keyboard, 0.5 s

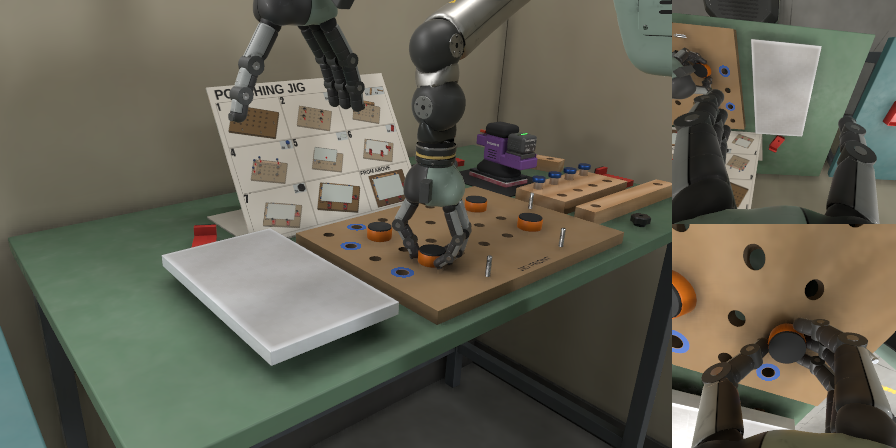R 152 365 833, 2 100 2, 92 -1 -40, 37, tips 0 -25 144, 23 19 145, 0 30 146, -23 20 145. L -46 105 673, 0 100 -1, -80 0 -61, 126, tips 0 76 145, 23 -74 147, 0 -74 147, -23 -74 147. Base. Camera 405, 0 36 93, 100 0 0

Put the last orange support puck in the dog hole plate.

R> z8 thumb 0 -24 7 index 0 10 2 middle 0 25 6 ring 0 10 1
